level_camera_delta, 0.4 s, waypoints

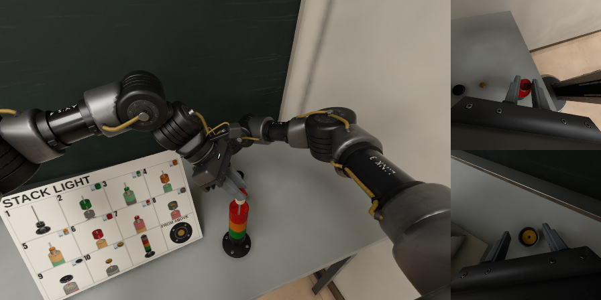R -97 591 603, -57 77 30, 46 0 89, 66. L 35 394 310, 63 77 -14, -22 0 -98, 23. Base. Head -17 41. Camera 658, 0 66 75, 100 0 0

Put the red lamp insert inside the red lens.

R500500500 L500546500500500500494 B500500500 E500500
